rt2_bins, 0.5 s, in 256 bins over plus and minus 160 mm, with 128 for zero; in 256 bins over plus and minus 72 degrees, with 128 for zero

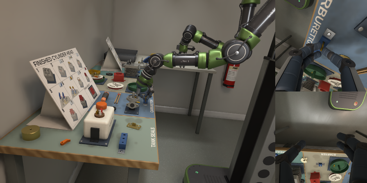R 376 -338 176, 0 0 -100, -18 98 0, 73, tips 0 -46 146, 12 45 147, -12 45 147. L 602 34 38, -12 -41 -90, 89 36 -28, 0, tips 0 9 145, 12 -7 147, -12 -6 146. Base. Camera 607 1033 426, 4 -94 -34, -99 -7 9

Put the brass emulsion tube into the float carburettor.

0 128 128 128 128 128 128 106 128 128 128 128 128 128 128 128 128 128 128 147 128 128 128 255 128 128 128 128 128 128 128 128 128 128 128 128
